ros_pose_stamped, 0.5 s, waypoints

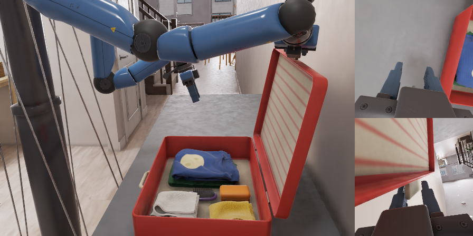R 748 -23 459, 12 91 -40, -99 15 5, 30. L 395 340 216, 31 4 -95, 14 -99 0, 44. Base. Camera 659 -941 574, -25 91 -32, 97 25 -4
right_pose: {position: {x: 0.7475, y: -0.0226, z: 0.4591}, orientation: {x: -0.535, y: 0.643, z: 0.374, w: 0.401}}
right_gripper: {position: 0.0300}
left_pose: {position: {x: 0.3946, y: 0.3401, z: 0.2159}, orientation: {x: -0.985, y: -0.070, z: -0.159, w: 0.010}}
left_gripper: {position: 0.0439}
base: {forward: 0.0000, left: 0.0000, turn_left: 0.000}

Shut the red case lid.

right_pose: {position: {x: 0.7480, y: -0.0225, z: 0.4596}, orientation: {x: -0.535, y: 0.643, z: 0.373, w: 0.402}}
right_gripper: {position: 0.0224}
left_pose: {position: {x: 0.3942, y: 0.3400, z: 0.2162}, orientation: {x: -0.985, y: -0.070, z: -0.159, w: 0.010}}
base: {forward: 0.0000, left: -0.0002, turn_left: 0.000}
